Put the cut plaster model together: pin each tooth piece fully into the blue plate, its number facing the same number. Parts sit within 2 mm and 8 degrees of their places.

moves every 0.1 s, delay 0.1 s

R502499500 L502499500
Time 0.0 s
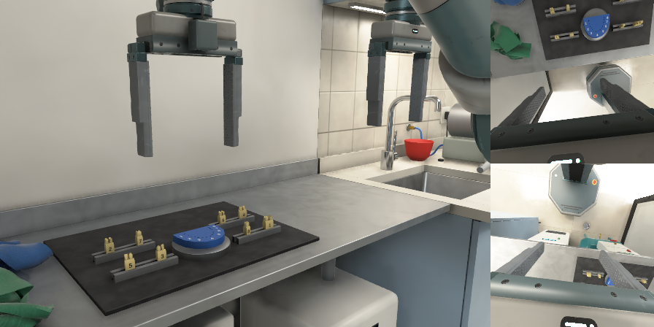C512 R570520441500600500422500437128e636425488 L481524392500600500578500563128e500444310

B501501504
B504502515
B507505530
B511507545
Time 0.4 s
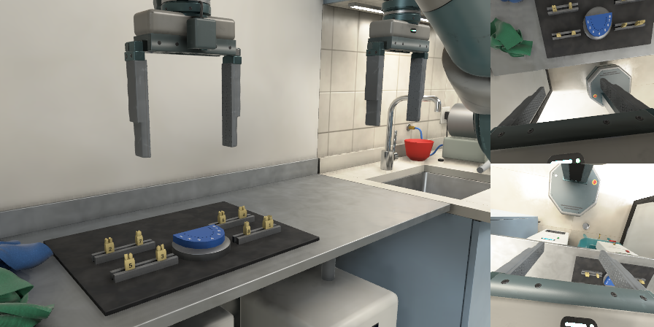C512 R566519439500600500425500434128e630425488 L479524386500600500575500566128e502444305

B514510557
B516511567
B517512574
R502499499 L502498499 B518513577
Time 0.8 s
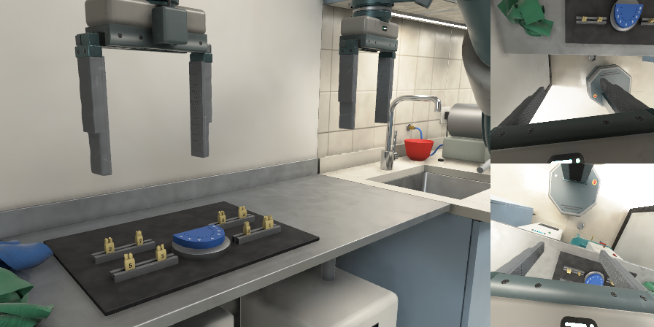C512 R548520428500600500438500422128e602425488 L472525360500600500562500578128e509444284

B518513576
B517512572
B516511566
B514509556
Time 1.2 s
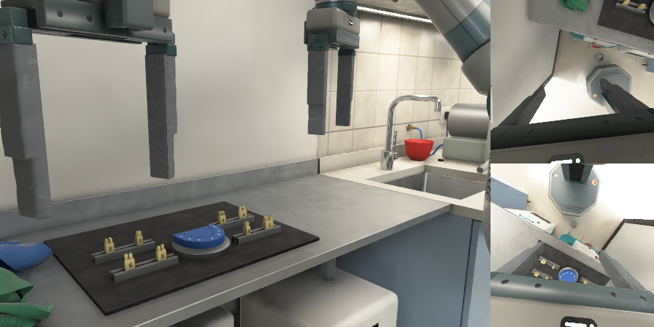C512 R530520411500600500455500410128e571425481 L470525329500600500545500590128e523444263

B510507543
B506504529
B503502514
hold
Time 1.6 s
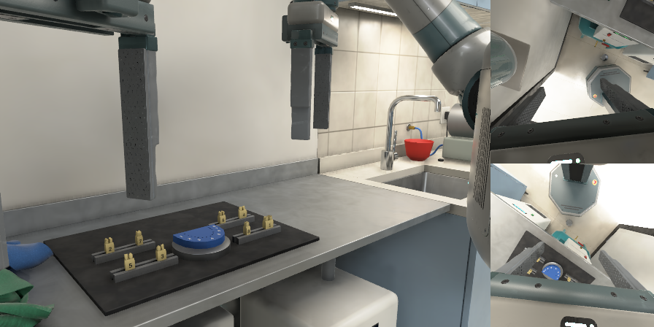C512 R524520403500600500464500407128e559425476 L472524315500600500536499593128e530444254

hold
hold
hold
hold
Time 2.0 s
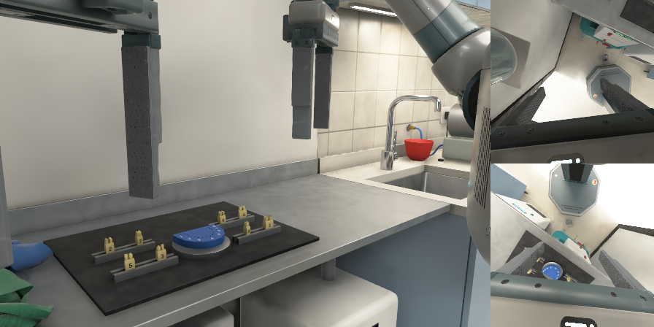C512 R524520403500600500464500407128e558425476 L472524316500600500536500593128e530444255

hold
hold
hold
hold
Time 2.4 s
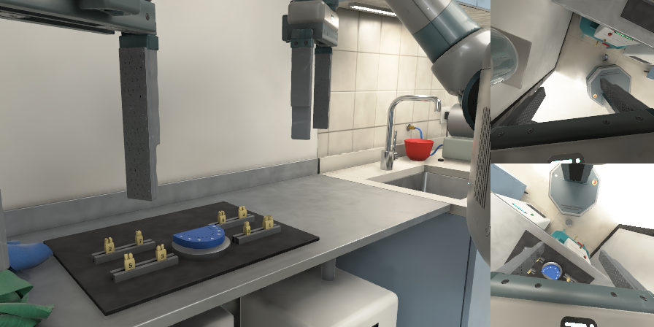C512 R524520403500600500464500407128e558425476 L472524315500600500536500593128e530444254

hold
hold
Re494505503
Re486514509
Re479524515
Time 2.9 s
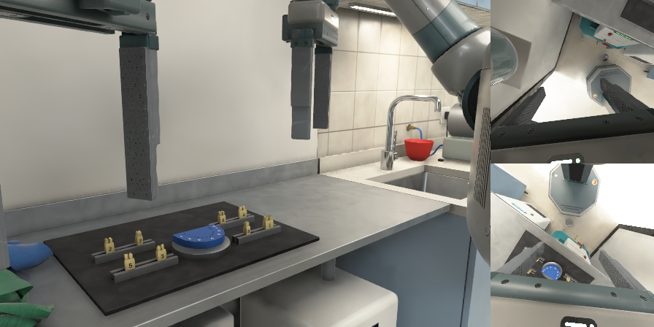C512 R524520403500600500464500407128e557427477 L472524315500600500536500593128e530443254

Re474530517
Re473533516
Re472534515
Re472535512
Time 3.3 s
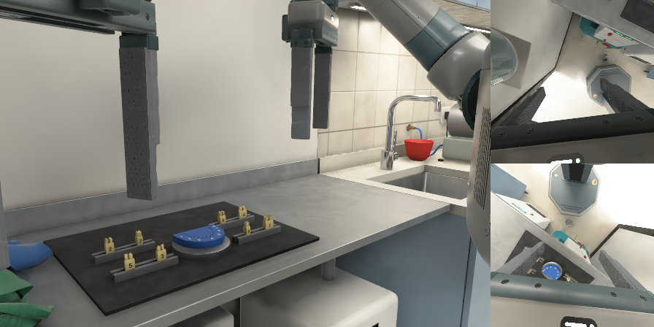C512 R524520403500600500464500407128e549437483 L472524315500600500536500593128e530444255

Re477529509
hold
hold
hold
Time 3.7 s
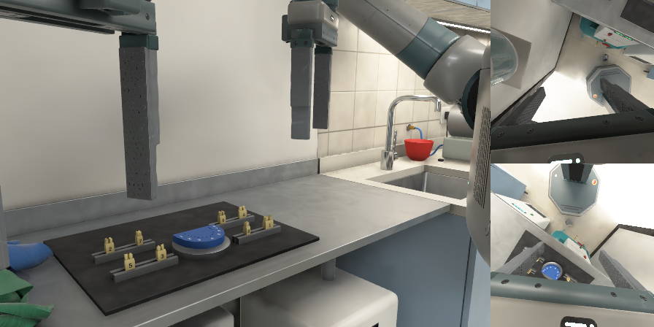C512 R524520403500600500464500407128e543444485 L472524315500600500536500593128e530444254

hold
R498503504501501501460
R493509508502503503460
R484519516504506505460
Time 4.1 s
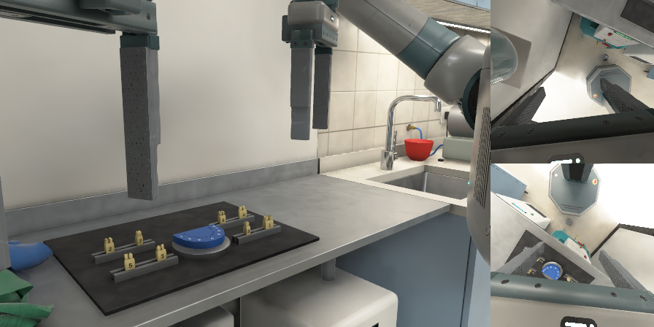C512 R523521404499600501463501407099e543444485 L472524315500600500536500593128e530444254

R475529524505510508460
R465539533508513511460
R458546539509516513463e493510501
R454550542510517514500e489512497
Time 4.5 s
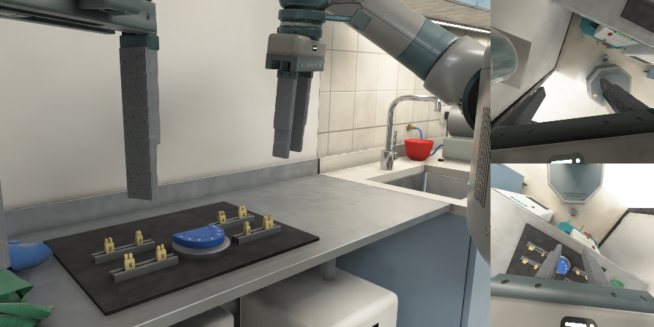C512 R512533413489599510450503413023e541447487 L472524315500600500536500593128e530444254

R453551543511517515500e486514494
R453551544511517515500e482518492
R454551544511517515500e479522489
R456548542510516515500e478524489
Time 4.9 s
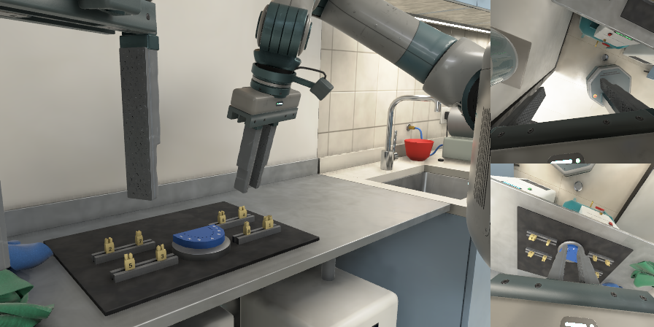C512 R494553430476593528431504428023e536453485 L472524315500600500536500593128e530444254

R461543537509515514500
R470532529507512511500
R479522520505508508500
R489511511
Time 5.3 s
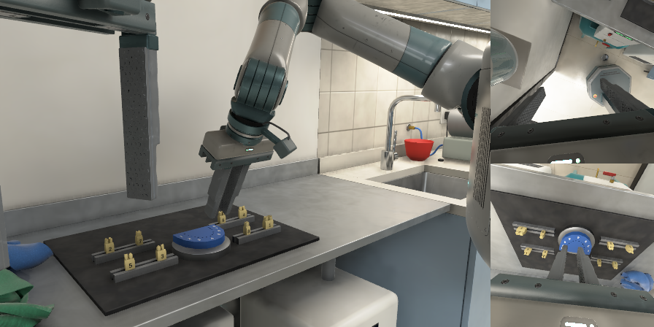C512 R484564439470588538422501437023e530460481 L472524315500600500536500593128e530444254

hold
R500500502
hold
hold
hold
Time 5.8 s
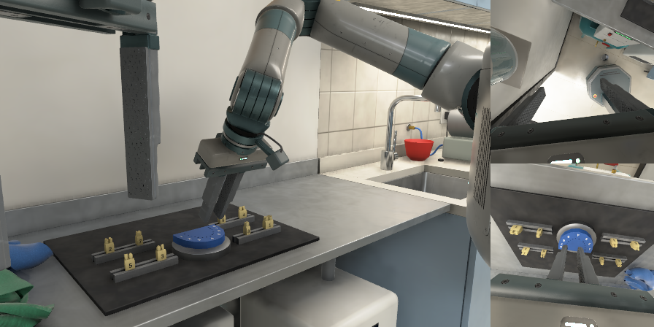C512 R483565440469587539421500438023e529461481 L472524315500600500536500593128e530444254

hold
R503499501
R503498501
hold
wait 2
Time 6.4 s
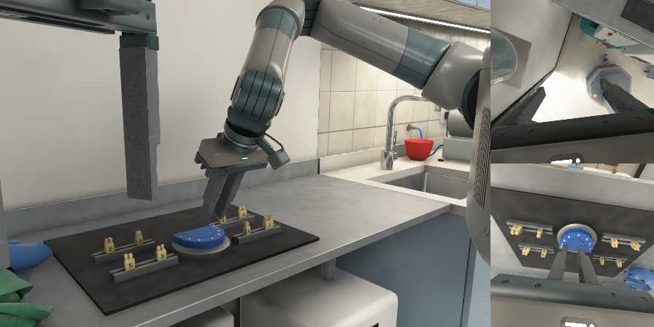C512 R483565440469587539421500438023e529461481 L472524315500600500536500593128e530444254

R503496501499504500500
R505493503498508499500
R508493506496516497500
R512496509493524496500
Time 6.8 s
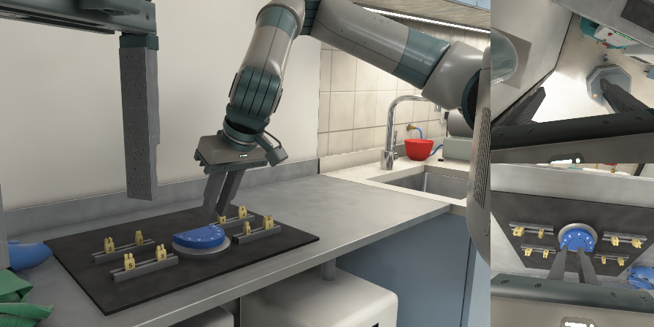C512 R484563441473588540417500445023e530460482 L472524315500600500536500593128e530444254

R515500512490533496500e503506513
R518501513488538496500e506508519
R519501514486542497500e509508524
R519500513485543498500
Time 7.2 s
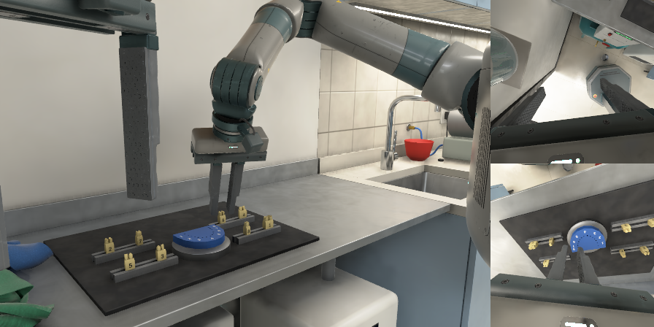C512 R490563445494594535401499484023e532462488 L472524315500600500536500593128e530444254

R518500512485543500500
R517501511485543502500
R516501511486543504500
R514501511487543506500e527504537
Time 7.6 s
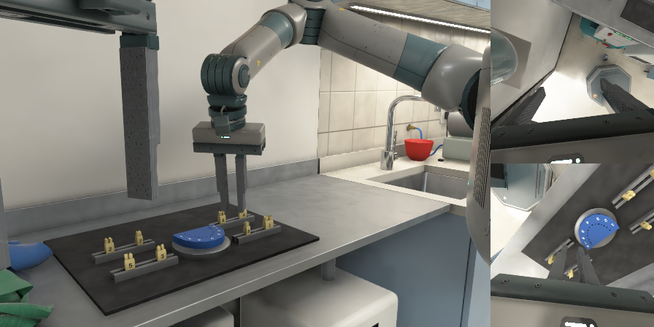C512 R495564449506598517406499535023e539465500 L472524315500600500536500593128e530444254

R513506511488540507500e526504533
R511512510490536507500
R509515508492528506500
R506515506495520504500
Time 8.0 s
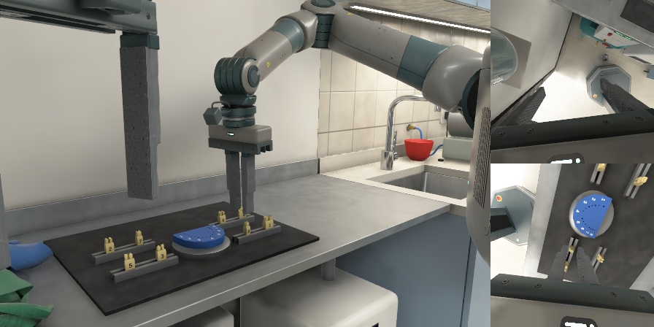C512 R499567452502600503430500572023e547467511 L472524315500600500536500593128e530444254

R503509504497511503500
hold
hold
R502499500
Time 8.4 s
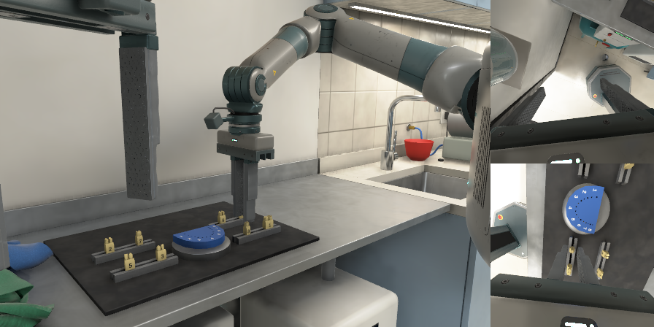C512 R499570453500600500438500578023e549468514 L472524315500600500536500593128e530444254

hold
R502502500
R501511501
R501522501
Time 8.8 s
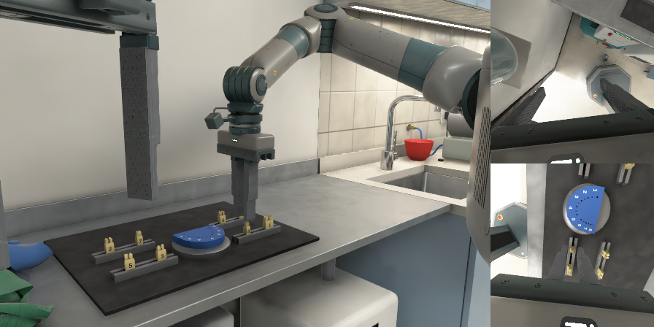C512 R499571453500600500438500578023e549469514 L472524315500600500536500593128e530444254

R500523501
R501518501
R501508500500500500500
R502503500500500500487
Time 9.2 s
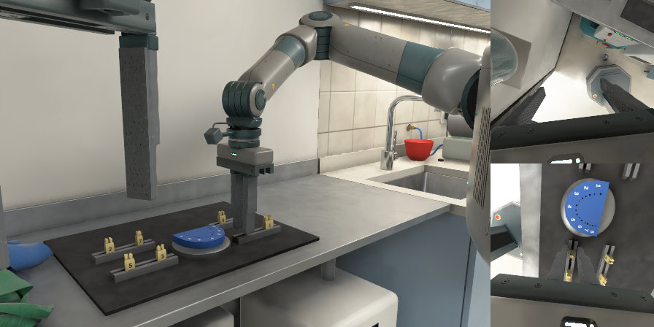C512 R499577453500600500438500578023e547473514 L472524315500600500536500593128e530444254

hold
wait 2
R501498501
R501491501
R501483500e504489498
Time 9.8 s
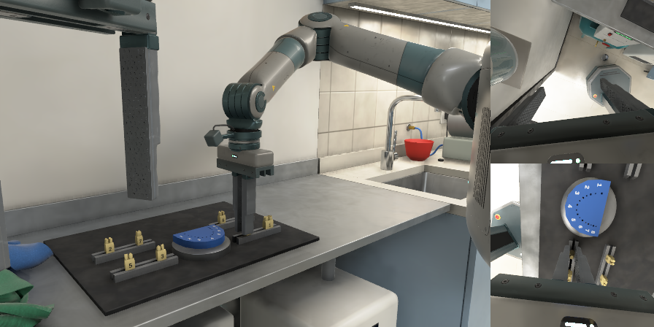C512 R499578453500600500438500578013e547473514 L472524315500600500536500593128e530444254

R500473500500497500500
R499468499500493500500
R495468498500485500500
R493474498500477500500
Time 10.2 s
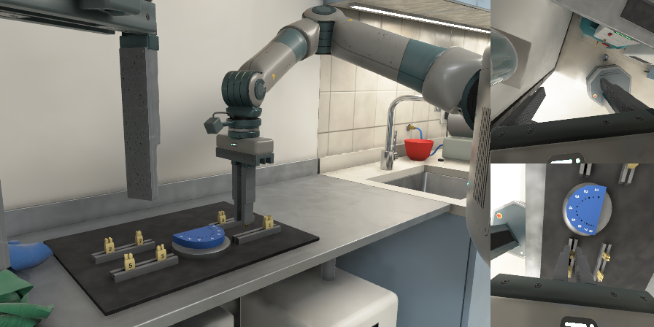C512 R499569453500600500434500575013e549468513 L472524315500600500536500593128e530444254

R489484497500469500500
R487493497500463500500e492506496
R486498496500459500500
R485499496500458500500
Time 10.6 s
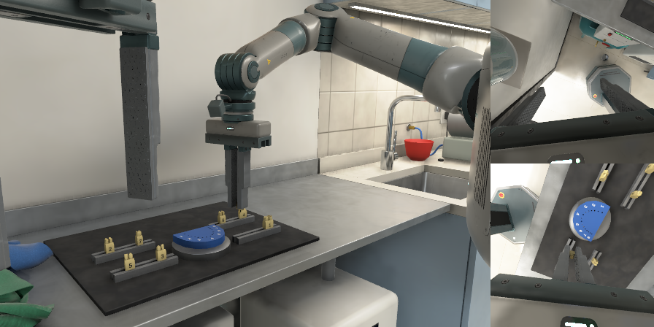C512 R494564452500600500411500546013e547469512 L472524315500600500536500593128e530444254

R486499495500458500500
R486499496500459500500
R486499496500459501500e489511494
R486500496500459501500e489510493
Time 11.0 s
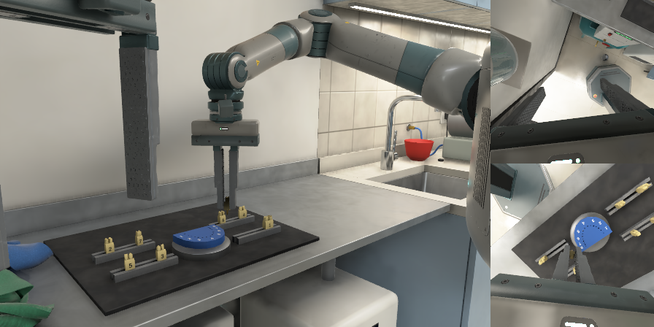C512 R489564450501600500400501498013e543473511 L472524315500600500536500593128e530444254

R487499496500461501500
R489500496500464500500
R491501498500472500500
R494502498500481500500
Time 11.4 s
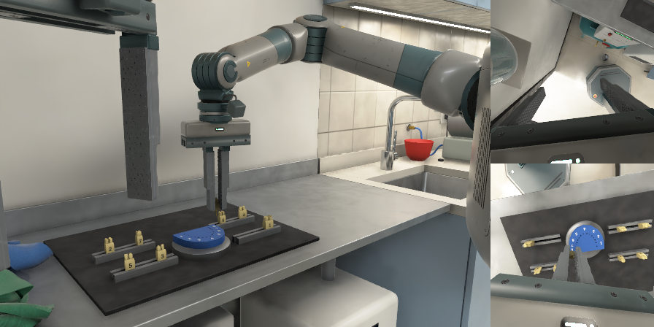C512 R484564448500600500411500455013e540476509 L472524315500600500536500593128e530444254

R497503500500490500500
R500503500
hold
hold
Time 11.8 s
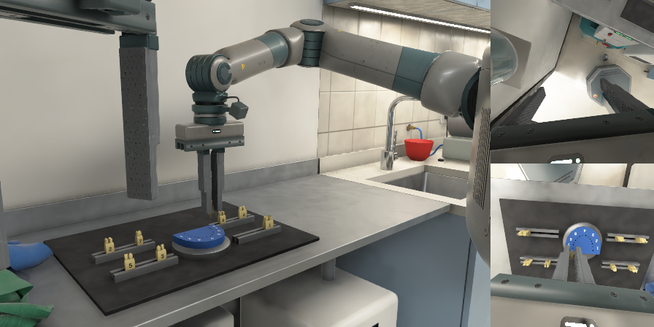C512 R483565448500600500417500444013e540478508 L472524315500600500536500593128e530444254

hold
R501500500500500501494
R501502501500500501494
R500504501500500500494
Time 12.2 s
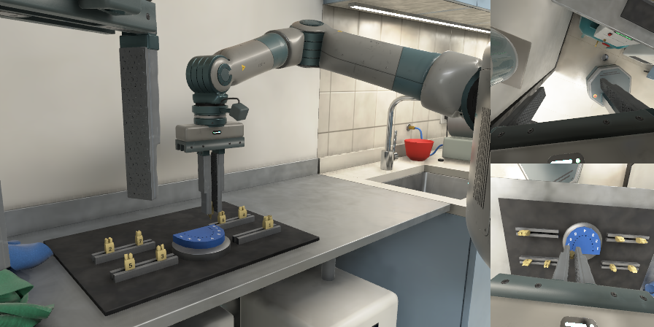C512 R483565448500600500417500444012e540478509 L472524315500600500536500593128e530444254

R500506502
R500506501
R501507501
R502506500
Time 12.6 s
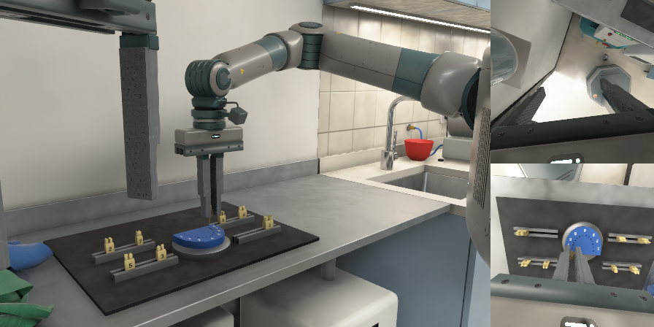C512 R482568448500600500417500444012e539479508 L472524315500600500536500593128e530444254

R502507500
R501506500
R501507501
R501506501
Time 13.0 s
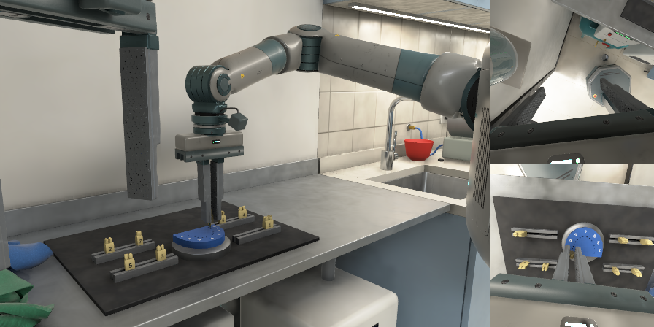C512 R482570448500600500417500444012e538481508 L472524315500600500536500593128e530444254

R501507501
R502506500
R502506500
hold
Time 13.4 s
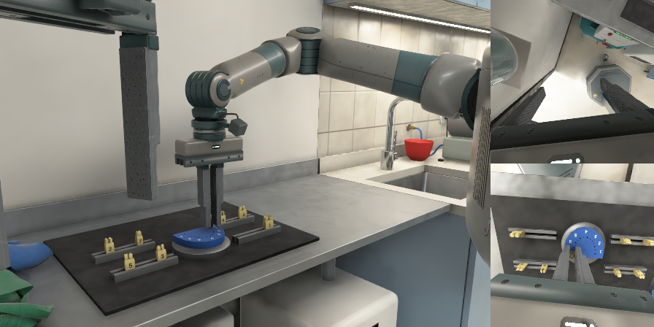C512 R482572448500600500417500444012e538482509 L472524315500600500536500593128e530444254

hold
hold
R502501500500499500511
hold
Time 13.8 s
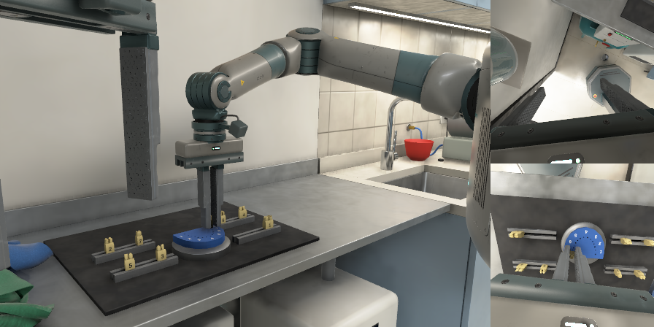C512 R482573448500600501417500444023e538482509 L472524315500600500536500593128e530444254

hold
hold
R501495501
R501486501e502491499
R500477501500502500500
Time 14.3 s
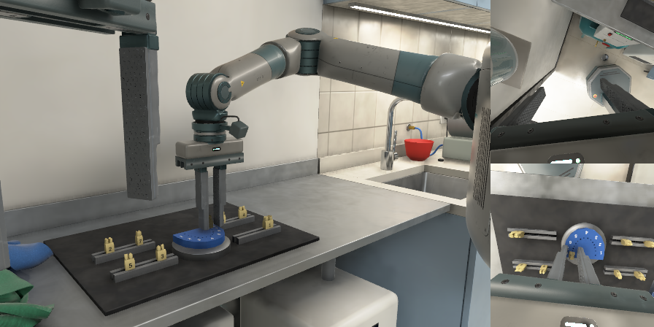C512 R482572448500600501418500443023e538482509 L472524315500600500536500593128e530444254

R498474500500504500500
R494477498500509500500
R487486496499517500500
R480493495500526500500
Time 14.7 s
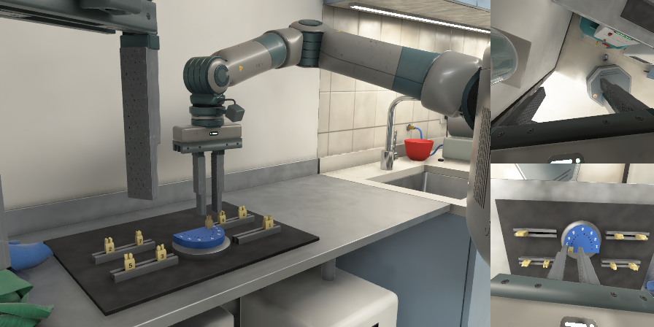C512 R480564448500600500413500451023e538477507 L472524315500600500536500593128e530444254

R473498494500534500500
R469499493500538500500e482498475
R467499492500541501500
R467499492500541501500
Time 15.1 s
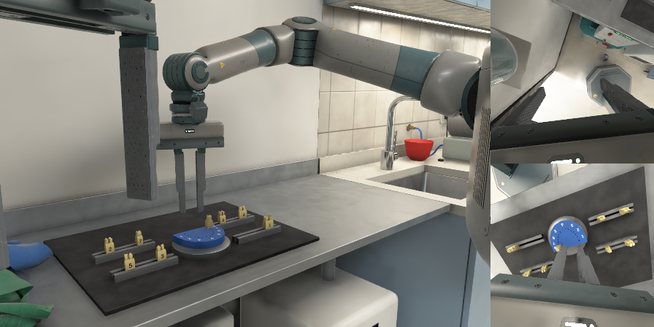C512 R470564445501600500400501492023e533476499 L472524315500600500536500593128e530444254

R467499491500541501500
R467500492500541501500
R466502492500542501500
R467505492500541501500
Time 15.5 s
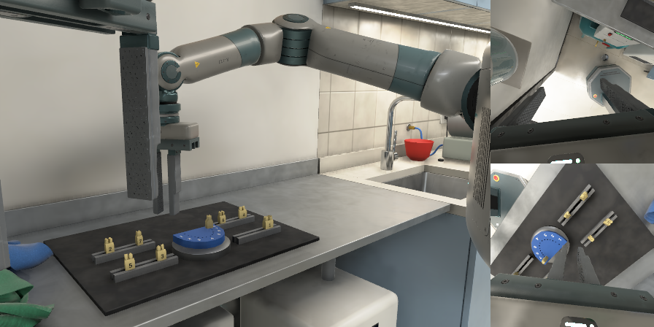C512 R458564442501600500408501540023e526478490 L472524315500600500536500593128e530444254

R469509493500538501500
R474511494500533501500e484510472
R481512495500525501500
R488510497500516501500
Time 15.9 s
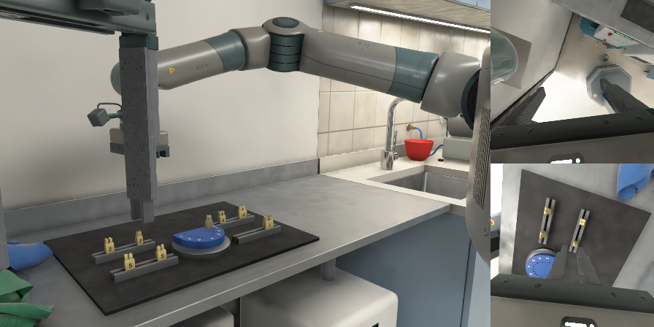C512 R448568440501600500432501573023e521481480 L472524315500600500536500593128e530444254

R495507499500508501500
hold
hold
hold
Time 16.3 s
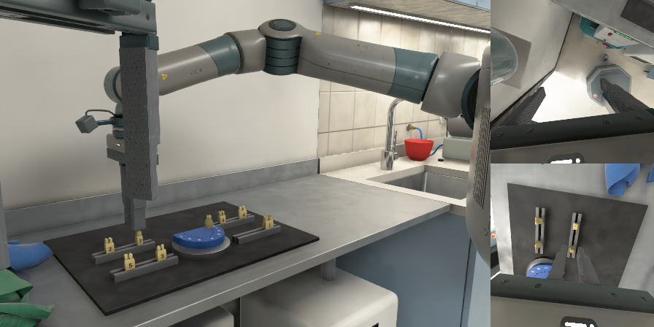C512 R446570439500600500438500578023e520482479 L472524315500600500536500593128e530444254

R500510500
R500521500
R500524500
R500517500
R501508500
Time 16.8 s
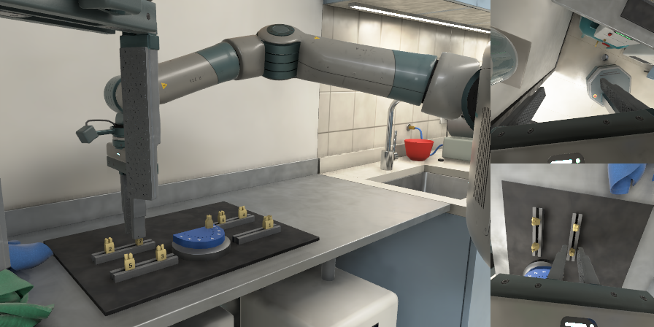C512 R446576439500600500438500578023e519486478 L472524315500600500536500593128e530444254

R502502500500500500487
hold
R501499501
hold
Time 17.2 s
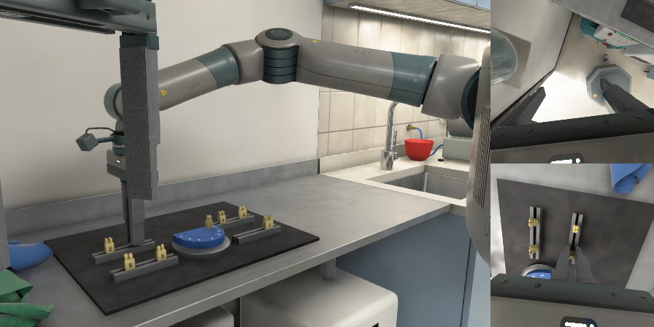C512 R446578439500600500438500578013e519487478 L472524315500600500536500593128e530444254

R501498501
R502491500500500501497
R502483500
R505472501500497500500
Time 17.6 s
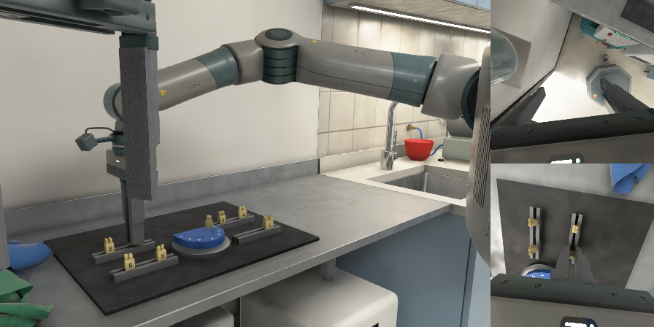C512 R446577439500600500438500578013e519485479 L472524315500600500536500593128e530444254

R509466502500492500500
R518465503500484500500
R526468504500475500500
R535475506500466500500
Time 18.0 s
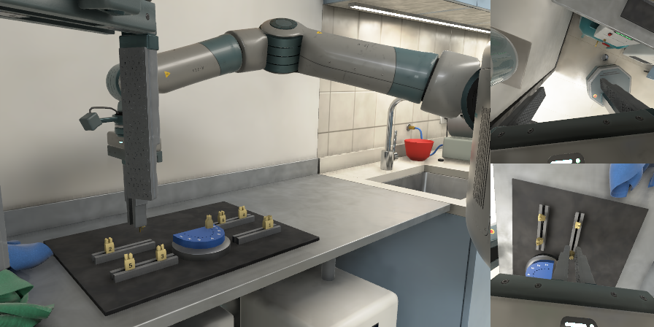C512 R450565440500600500426500567013e523478483 L472524315500600500536500593128e530444254

R541482507500460500500
R545490508500457499500e520491531
R546495507500456499500e520494530
R545498507500455499500e519497528
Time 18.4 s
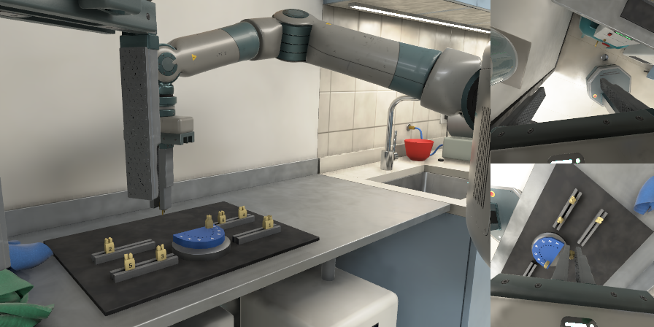C512 R462560442499600500405499531013e530474494 L472524315500600500536500593128e530444254

R545499507500456499500
R542499507500458499500
R539500506500462499500
R531501505500471499500
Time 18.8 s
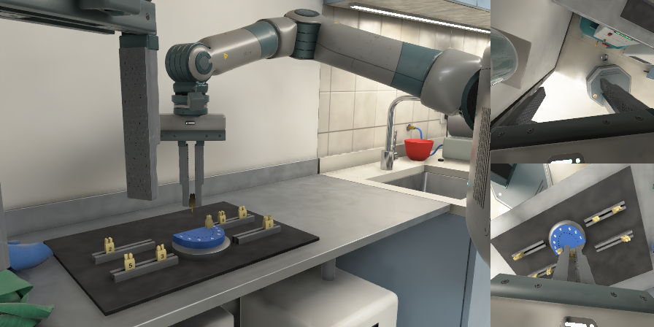C512 R477560444499600500402499479013e537474504 L472524315500600500536500593128e530444254

R522504504500480499500
R512510502500489500500
R506516501
R503514501
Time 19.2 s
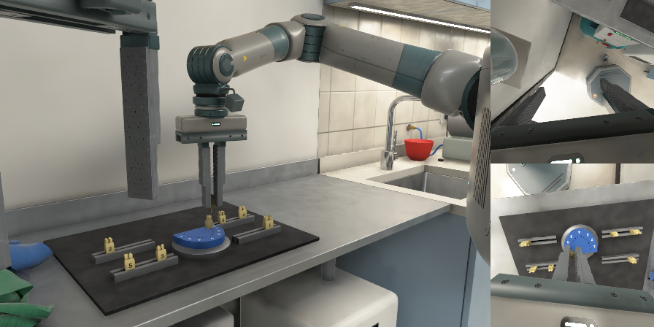C512 R484562445499600500410500457013e539476507 L472524315500600500536500593128e530444254

hold
hold
hold
R501499500500500500494
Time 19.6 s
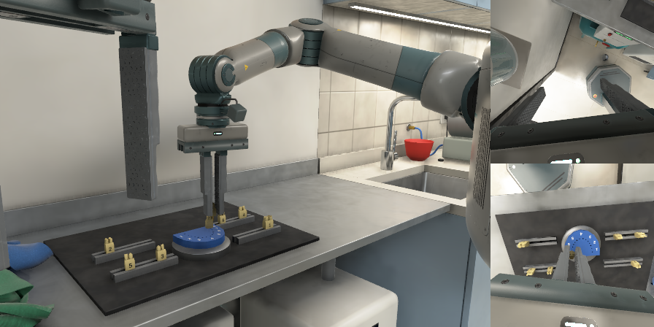C512 R484565445500600500410500456013e539477507 L472524315500600500536500593128e530444254

R500501501500500500494
R500504502500500500494
R500505503
R500506503e498502499
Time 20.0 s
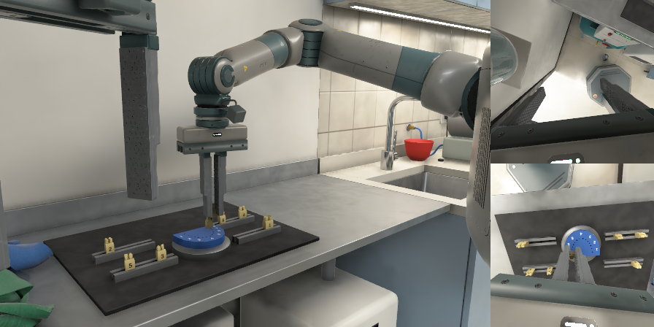C512 R484566445500600500410500456012e539478507 L472524315500600500536500593128e530444254

R500506503
R501506502
R501506501
R501507500
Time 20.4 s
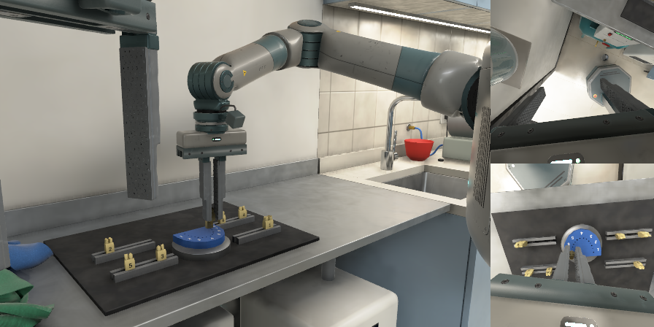C512 R483569446500600500410500457012e538478507 L472524315500600500536500593128e530444254

R501507500
R501507501
R502506501
R502506501
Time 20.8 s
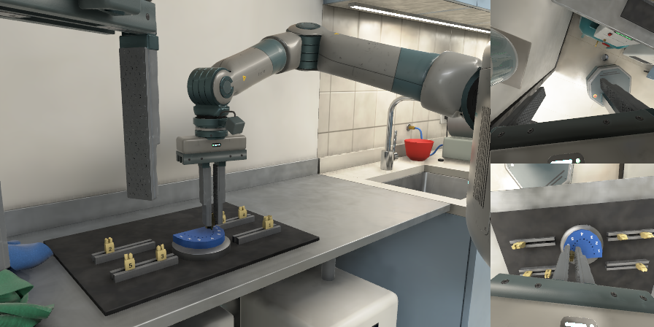C512 R483571446500600500410500456012e538480507 L472524315500600500536500593128e530444254

R502506500
hold
hold
hold
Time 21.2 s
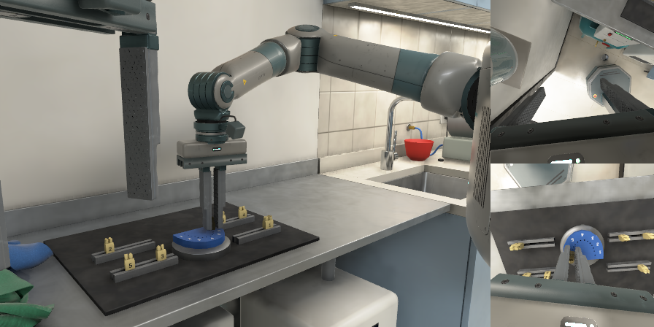C512 R483573446500600500410500456012e537481507 L472524315500600500536500593128e530444254

R501501501500500500511
hold
hold
hold
R502493500
